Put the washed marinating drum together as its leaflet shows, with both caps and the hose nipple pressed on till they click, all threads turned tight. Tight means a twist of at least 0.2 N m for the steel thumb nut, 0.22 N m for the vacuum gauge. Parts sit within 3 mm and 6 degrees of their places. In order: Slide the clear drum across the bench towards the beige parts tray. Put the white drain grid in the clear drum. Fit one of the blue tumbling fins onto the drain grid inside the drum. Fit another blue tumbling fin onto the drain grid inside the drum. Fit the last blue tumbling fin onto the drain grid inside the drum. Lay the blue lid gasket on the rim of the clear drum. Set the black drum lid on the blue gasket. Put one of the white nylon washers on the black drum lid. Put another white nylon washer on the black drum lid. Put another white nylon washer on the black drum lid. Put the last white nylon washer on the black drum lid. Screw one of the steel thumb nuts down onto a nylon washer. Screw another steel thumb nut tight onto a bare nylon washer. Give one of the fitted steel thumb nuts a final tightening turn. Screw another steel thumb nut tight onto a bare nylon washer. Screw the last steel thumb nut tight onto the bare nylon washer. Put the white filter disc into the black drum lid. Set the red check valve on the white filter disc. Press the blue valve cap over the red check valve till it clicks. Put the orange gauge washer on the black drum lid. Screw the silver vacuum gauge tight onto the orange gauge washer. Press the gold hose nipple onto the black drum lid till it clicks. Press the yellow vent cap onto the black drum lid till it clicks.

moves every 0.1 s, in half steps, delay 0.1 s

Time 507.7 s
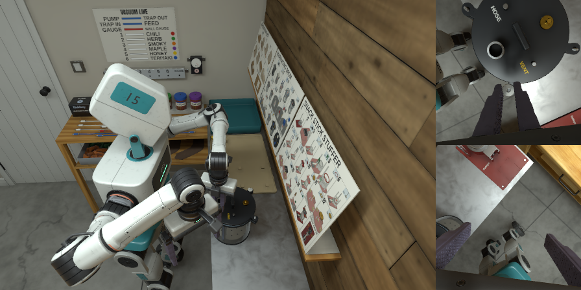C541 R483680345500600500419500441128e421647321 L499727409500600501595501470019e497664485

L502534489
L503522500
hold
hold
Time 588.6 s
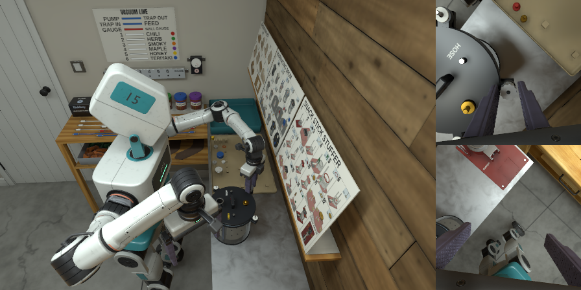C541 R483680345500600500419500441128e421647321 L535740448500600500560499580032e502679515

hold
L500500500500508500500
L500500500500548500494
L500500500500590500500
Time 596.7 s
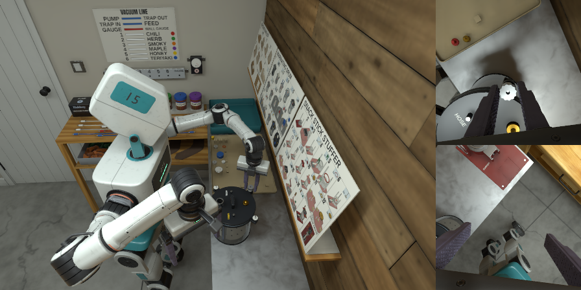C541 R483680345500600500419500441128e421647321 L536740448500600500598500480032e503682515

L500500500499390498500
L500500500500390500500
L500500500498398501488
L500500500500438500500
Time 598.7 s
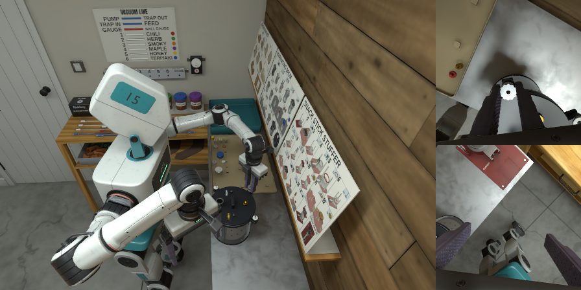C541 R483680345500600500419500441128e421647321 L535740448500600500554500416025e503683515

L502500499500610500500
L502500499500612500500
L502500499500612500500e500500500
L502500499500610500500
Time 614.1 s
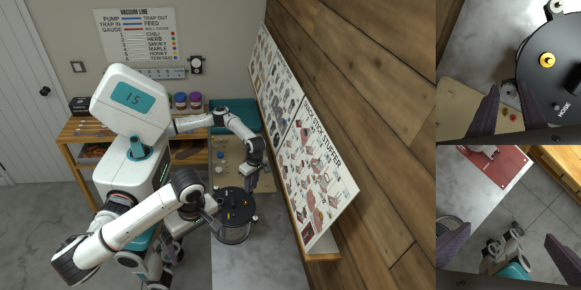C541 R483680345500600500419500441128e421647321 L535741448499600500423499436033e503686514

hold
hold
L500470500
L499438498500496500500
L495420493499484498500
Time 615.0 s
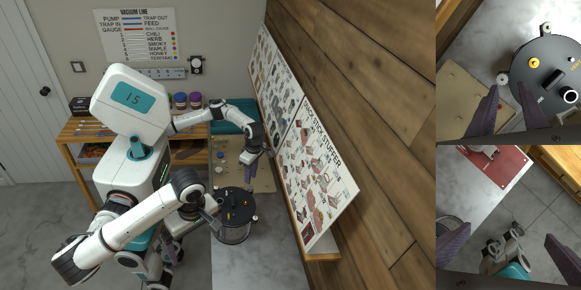C541 R483680345500600500419500441128e421647321 L533719444500600500445500417033e501674510

L478450472500428500500e483452473
L478458472500428500500e486464473
L478464472500428500500e487470475
L476470473500428500500e487472478
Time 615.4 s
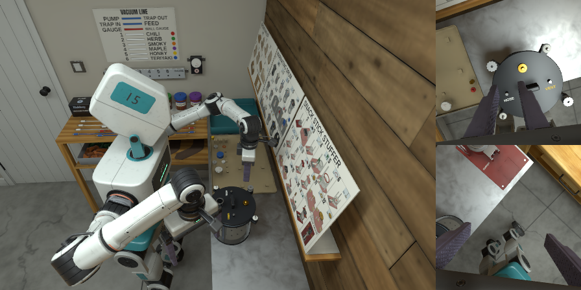C541 R483680345500600500419500441128e421647321 L527709438500600500496500400033e497662505

L475476471498428501500
L475480471498430501500
L478486472500430500500
L478492472500428500500
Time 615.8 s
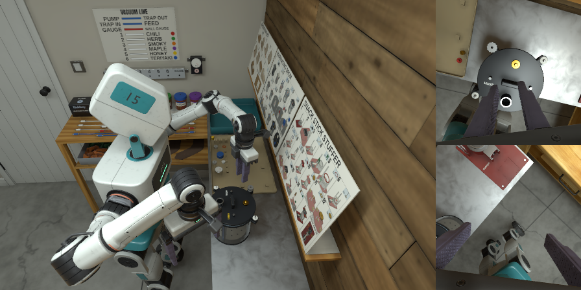C541 R483680345500600500419500441128e421647321 L522703432500600500549500413033e494657500

L478496472500428500500
L476502473500428500500
L476504473498428501500e484480484
L476504470497428500500
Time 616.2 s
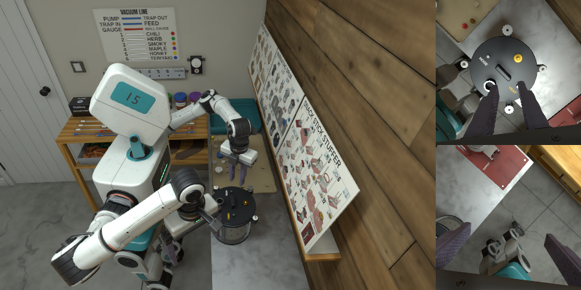C541 R483680345500600500419500441128e421647321 L517703426500600500588500452033e492653495

L476504470500428500500
L476504473500428500500
L476504473500428500500
L476504473500430500500
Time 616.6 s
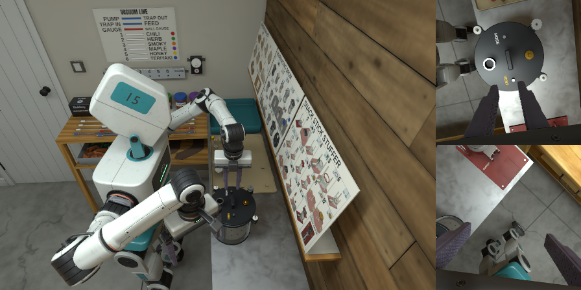C541 R483680345500600500419500441128e421648321 L512704419500600500600500505033e488649490

L478504472499430498500
L476504470500428500500e478482479
L475506471498428501500e477480475
L476506473500428500500e479486478
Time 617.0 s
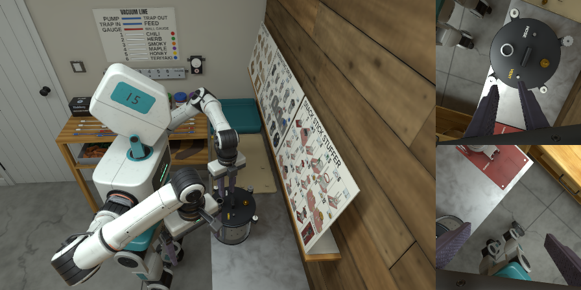C541 R483680345500600500419500441128e421647321 L506705413500600500582500557033e484645485

L476508473500428500500e487494478
L478518472500428500500e487494478
L478532472500432500500
L479560478500442500500
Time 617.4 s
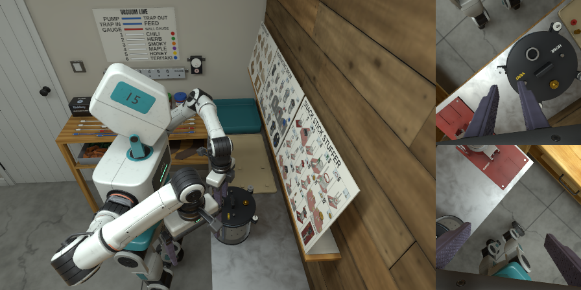C541 R483680345500600500419500441128e421647321 L501708407500600501541499591033e481643479

L486584483499456498500
L493592490498476501500
L498584497
L500564500
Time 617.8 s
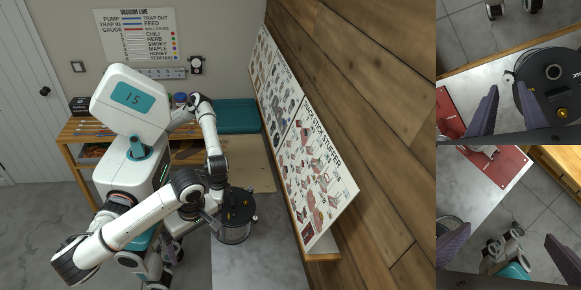C541 R483680345500600500419500441128e421647321 L498726404500600501514500599033e481645476

L500542500499500498500
L500520500
hold
hold
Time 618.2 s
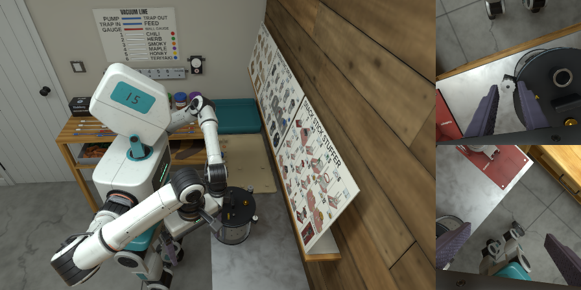C541 R483680345500600500419500441128e421647321 L498734404500600500514500599033e484648475

hold
L500500500
L500508500
L500522500
L500530500
L498528501
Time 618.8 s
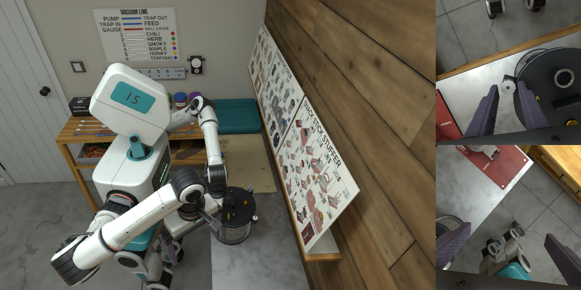C541 R483680345500600500419500441128e421647321 L498736404500600500514500599033e484649475

L500518500
hold
L500500500
L500500500500500500467
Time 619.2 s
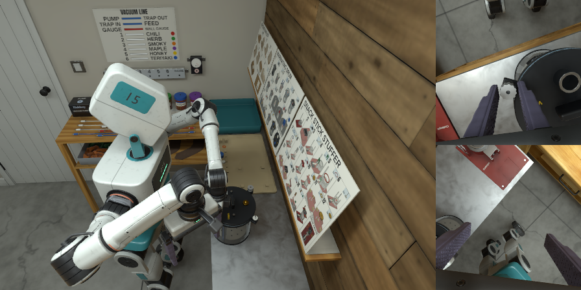C541 R483680345500600500419500441128e421647321 L498740404500600500514500599033e485650474

hold
hold
hold
hold
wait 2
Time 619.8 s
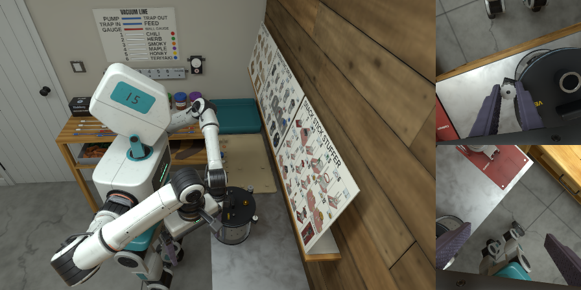C541 R483680345500600500419500441128e421647321 L498740404500600500514500599025e485650474

hold
L500500500500542500500
L500500500500584500500e516518508
L500500500500598500500
L500500500500598500500
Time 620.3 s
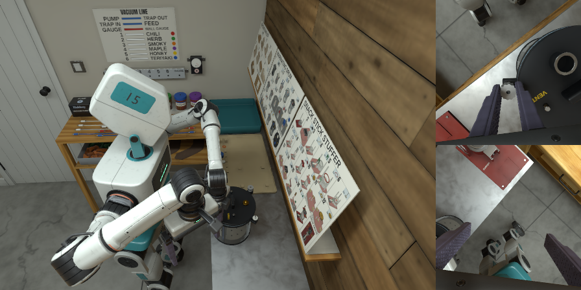C541 R483680345500600500419500441128e421648321 L498740404500600500552500585025e487652475

L500500500500598500500
L500500500500600500500
L501500502500600500500
L501500502500600500500e513520505
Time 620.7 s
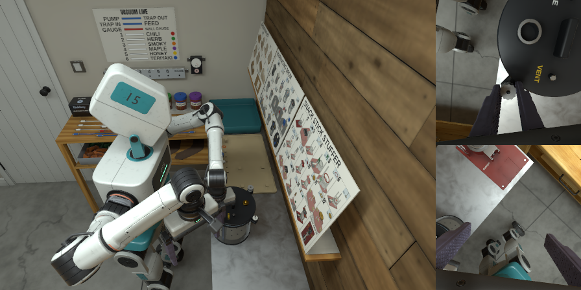C541 R483680345500600500419500441128e421648321 L498740404500600500596500526025e491658477

L501500502500600500500
L500500500500600500500
L500500500502602499500
L500500500502596499500
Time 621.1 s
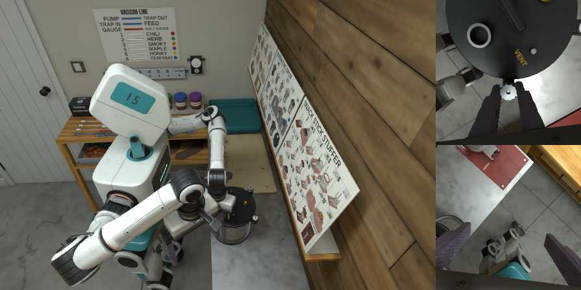C541 R483680345500600500419500441128e421648321 L498740404500600499589500454026e494663479

L500500500500558500500
L500500500500522500500
hold
hold
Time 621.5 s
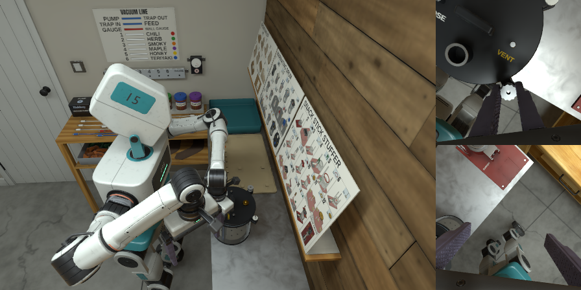C541 R483680345500600500419500441128e421648321 L498740404500600500567499426025e496666479

L500500500500546500500
L500500500500590500500e507514500
L499500498500602500500
L498502501500596500500
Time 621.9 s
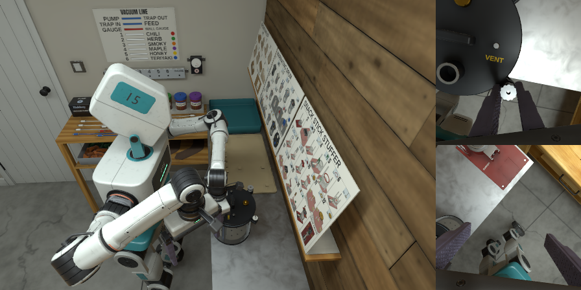C541 R483680345500600500419500441128e421647321 L498740404500600500531499405026e497668479

L498502501500562500500
L500502500500522500500
hold
hold
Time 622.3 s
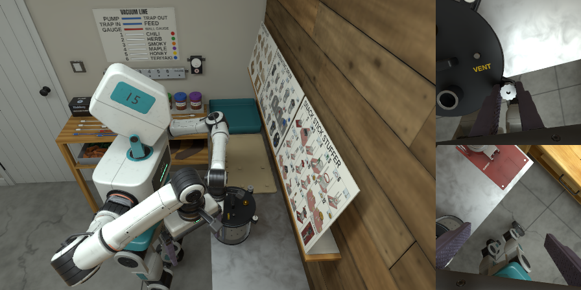C541 R483680345500600500419500441128e421647321 L498740404500600499495499400025e498671479

L500500500500500500510
L500500500500500500508
hold
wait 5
L500470503
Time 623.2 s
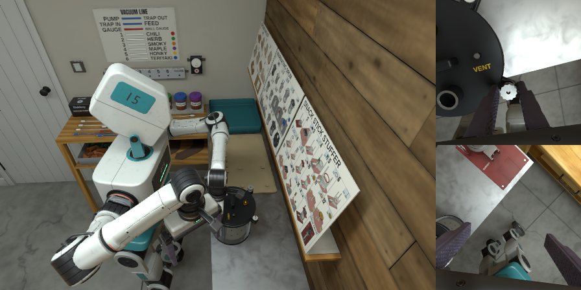C541 R483680345500600500419500441128e421647321 L498740404500600499495499400033e498671479

L499440506500500500503
L499424520
L498424538
L498436567e495464562
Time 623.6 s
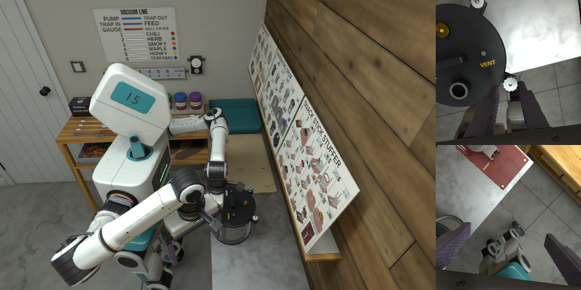C541 R483680345500600500419500441128e421647321 L498730406500600499495499400033e497666481

L497452590503498500500e498470584
L495464601e498482594
L496476606501498502500e497492600
L496492608501496502500
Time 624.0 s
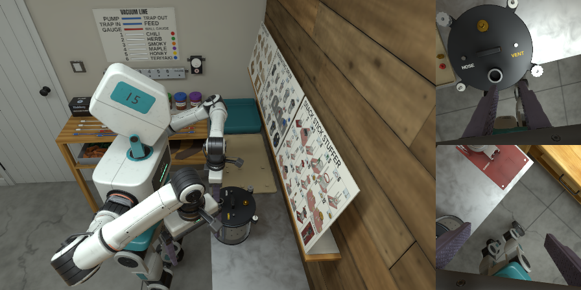C541 R483680345500600500419500441128e421647321 L497718424501600499495499400036e496659499

L494504609
L494520607501498502500
L497534603501498502500
L497546600e474534594
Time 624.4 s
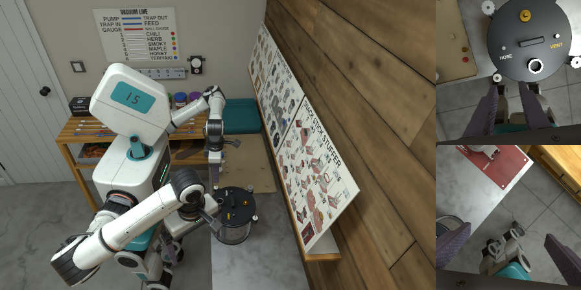C541 R483680345500600500419500441128e421647321 L496718447501600499497499400036e494663522

L495554597503498500500
L494556592503496500500
L496560591
L497562590
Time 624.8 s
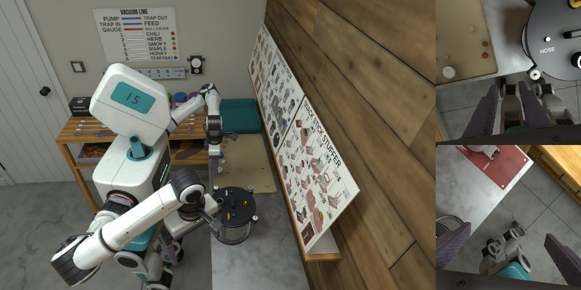C541 R483680345500600500419500441128e421648321 L495729469501600499499499400036e487672543

L497562590501498502500
L496562588e431546573
L496562588502498499500e422542567
L496562588502498499500
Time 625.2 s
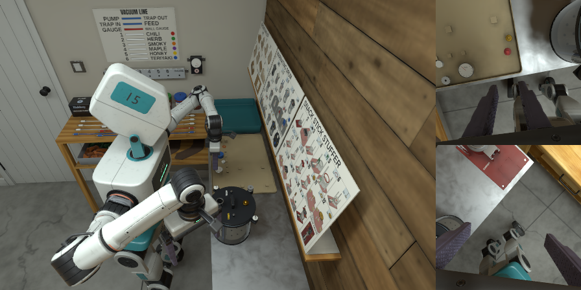C541 R483680345500600500419500441128e421647321 L495743489500600499501499400036e474683561

L496560588
L496560588503498500500
L496562588502496499500
L497562590
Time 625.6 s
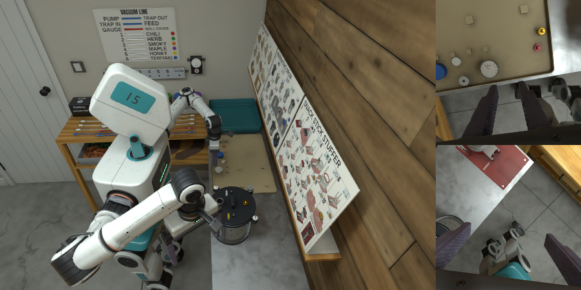C541 R483680345500600500419500441128e421647321 L494757508500600499502499400036e454693572

L496560588
L498554580503498500500
L498548570
L498536553500498500500
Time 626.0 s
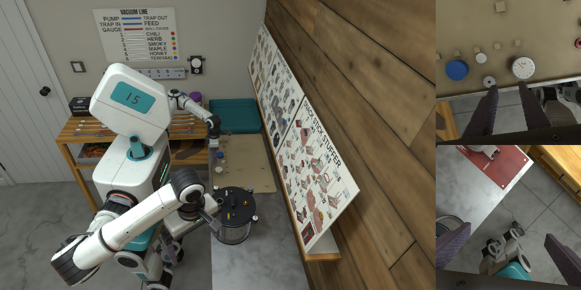C541 R483680345500600500419500441128e421647321 L493771527500600499504499400036e437698577

L498524536
L500512517
L501502504502500499500
hold
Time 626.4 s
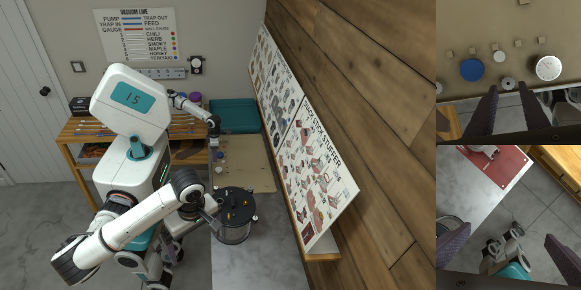C541 R483680345500600500419500441128e421647321 L493776536500600499504499400036e431698577

hold
L500518500e502506499
L500536500e508506497
L502540499
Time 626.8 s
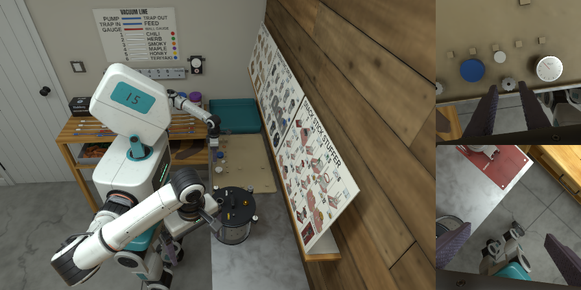C541 R483680345500600500419500441128e421648321 L493778536500600500505500400036e431698577

L502534499
L500526500
L497518500
L500508500
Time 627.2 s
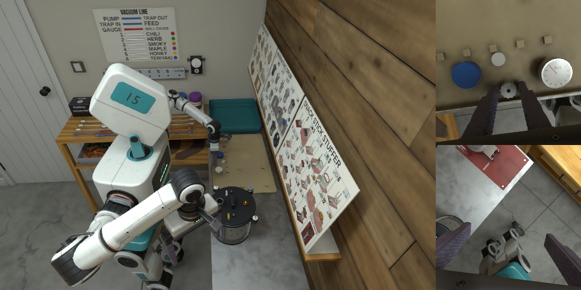C541 R483680345500600500419500441128e421647321 L493785536500600500505500400036e433699577

L500502500
hold
L500500500500500500464
hold
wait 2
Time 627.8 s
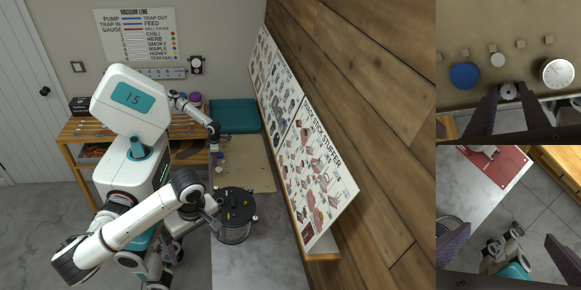C541 R483680345500600500419500441128e421648321 L493787536500600500505500400036e433698577

hold
hold
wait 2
L500472497500498500500
L503442490500494500500
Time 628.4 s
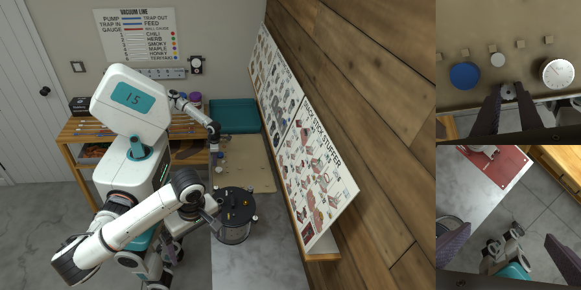C541 R483680345500600500419500441128e421648321 L493786536500600500505500400025e433698577

L510430469500482500500
L519434447500468500500
L525440428501458502500
L527446417500452503500
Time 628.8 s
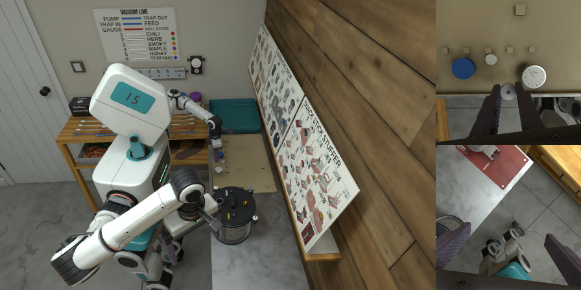C541 R483680345500600500419500441128e421647321 L496771527501600500523500403025e437698577

L528450414498448501500
L529450413499446498500e589472469
L529450413499446498500e590464458
L529450413498448501500
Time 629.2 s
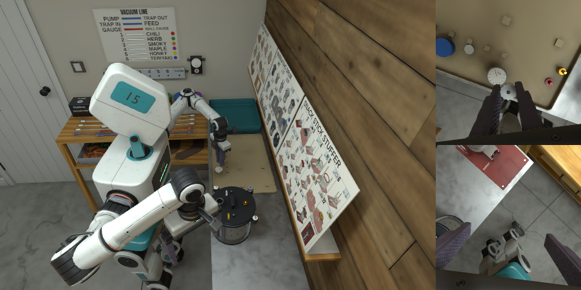C541 R483680345500600500419500441128e421647321 L502759508500600500559500419025e457693571

L528448414498448501500
L529448413499448498500
L531450415499448498500
L531450415499446498500
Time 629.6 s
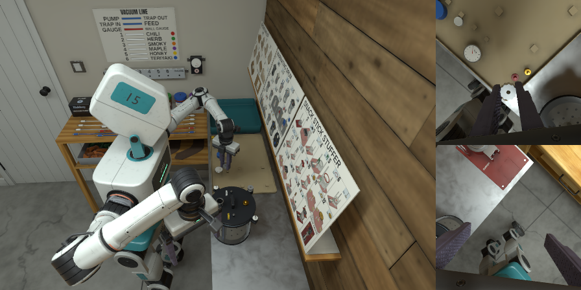C541 R483680345500600500419500441128e421648321 L509748489500600501585500448025e476685559

L529450413499446498500
L529450413497448500500e548456422
L529452413497448500500
L529454413499446498500
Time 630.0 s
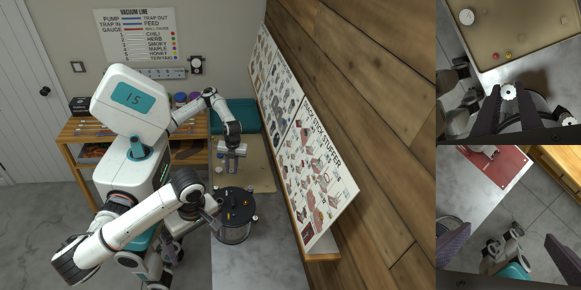C541 R483680345500600500419500441128e421647321 L515737470500600500599500487025e489676542

L530458410499446498500
L532462409499444498500
L532468407499444498500
L533474404499442498500
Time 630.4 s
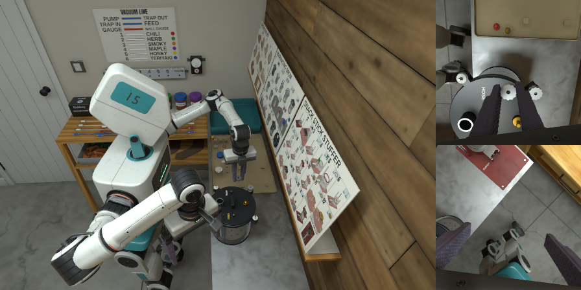C541 R483680345500600500419500441128e421647321 L522728450500600500596500529025e497669523

L534482403499442498500e507478395
L534490403499442498500
L534494403499440498500
L534502405500442497500
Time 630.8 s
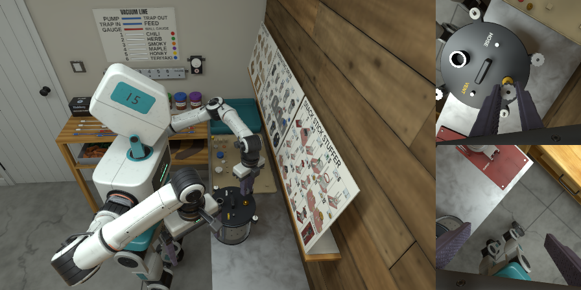C541 R483680345500600500419500441128e421647321 L529724428499600500574500568025e499665499

L530516420500450497500
L523528439498462497500
L516534467498480497500
L506534491499494498500
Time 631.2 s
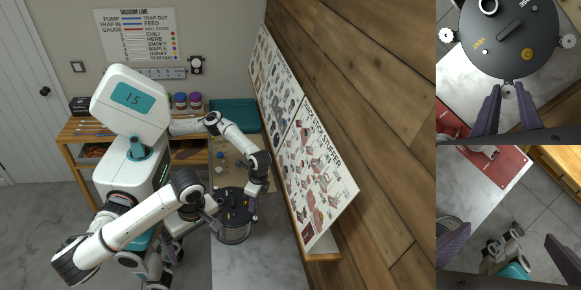C541 R483680345500600500419500441128e421647321 L535728412500600500547500588025e496668477

L503522500
L501506502
hold
hold
L508512497
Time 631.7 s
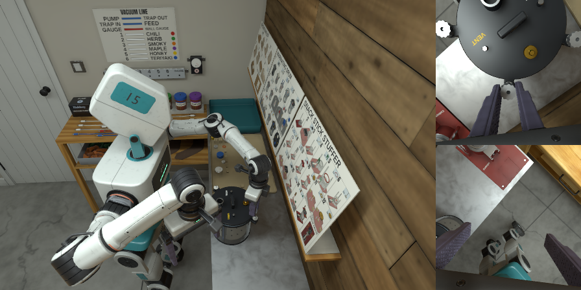C541 R483680345500600500419500441128e421648321 L535732412500600500546500589025e497670476

L514524492
L511524492
L505518497
L502510499
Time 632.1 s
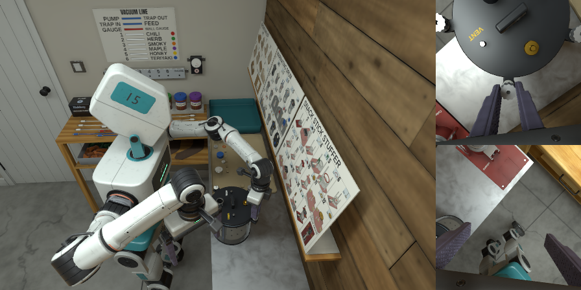C541 R484680345500600500419500441128e421648321 L537736410500600500546500589025e497673474

hold
hold
hold
L498502501
L500506503
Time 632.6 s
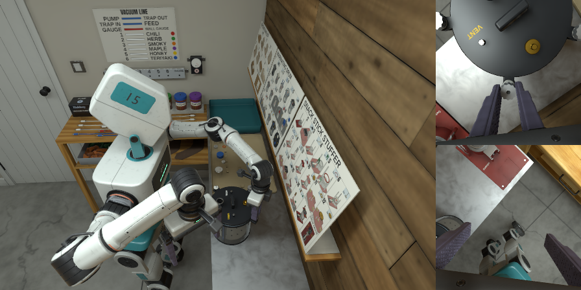C541 R483680345500600500419500441128e421648321 L537737410500600500546500589025e497674474

L501508502
L500510500
L500510500
L500508500
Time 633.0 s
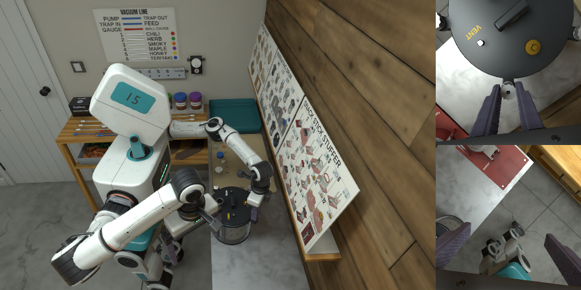C541 R483680345500600500419500441128e421648321 L537739410500600500546500589025e498674474

L500506500
hold
L500500500
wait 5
L502500499500548500504
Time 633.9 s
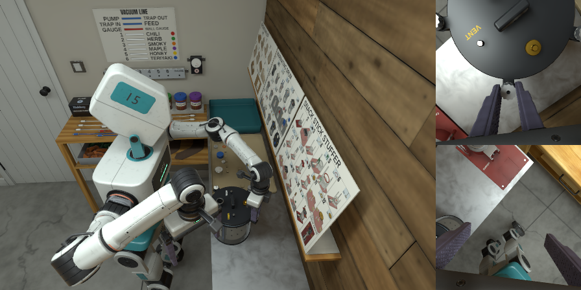C541 R483680345500600500419500441128e421648321 L537739410500600500546500589025e498675475

L502500499500596500500
L502500499500610500500
L500500500500612500500
L500500500500612500500
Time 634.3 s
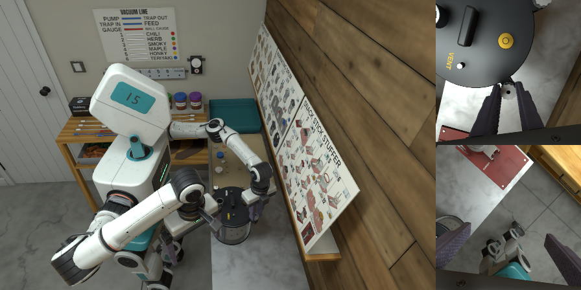C541 R483680345500600500419500441128e421648321 L537739410500600500592500540025e498676474

L500500500500612500500
L502500499500612500500
L502500499500612500500
L500500500500612500500
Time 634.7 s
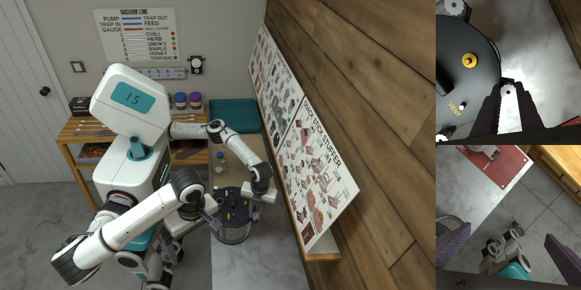C541 R483680345500600500419500441128e421648321 L537739410500600500590500457025e499678475

L500500500500614500500
L500500500500614500500
L500500500500612500500
L500500500500612500500
